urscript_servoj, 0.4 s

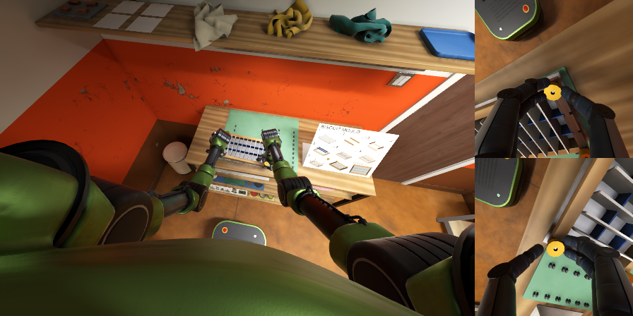R joints -17 28 48 -8 -110 -14, 550 -95 884, 8 4 -100, 86 50 9, 31, tips 0 -25 145, 12 23 146, -12 23 147. L joints -6 14 69 -33 -69 -109, 572 215 882, -5 -8 -100, 55 83 -9, 16, tips 0 18 145, 12 -14 146, -12 -17 146. Torso joints 803. Base. Camera 97 13 1789, 45 8 -89, 18 -98 0
servoj([-0.2888, 0.4909, 0.8374, -0.1478, -1.9208, -0.2420]) # right
rq_move(192) # right
set_thumb([0.000, -0.025, 0.145]) # right
set_index([0.012, 0.023, 0.146]) # right
set_middle([-0.012, 0.023, 0.147]) # right
servoj([-0.1036, 0.2513, 1.1981, -0.5718, -1.2021, -1.9100]) # left
rq_move(222) # left
set_thumb([0.000, 0.018, 0.145]) # left
set_index([0.012, -0.014, 0.146]) # left
set_middle([-0.012, -0.017, 0.146]) # left
set_torso([0.803])
set_base([0.000, 0.000, 0.0000])

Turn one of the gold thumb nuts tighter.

servoj([-0.2870, 0.4905, 0.8390, -0.1481, -1.9215, -0.2425]) # right
rq_move(191) # right
set_index([0.012, 0.024, 0.146]) # right
servoj([-0.0627, 0.1919, 1.2836, -0.3227, -0.9347, -2.5431]) # left
rq_move(253) # left
set_thumb([0.000, -0.006, 0.134]) # left
set_index([0.012, 0.004, 0.138]) # left
set_middle([-0.012, 0.001, 0.139]) # left
set_base([0.000, 0.000, -0.0005])
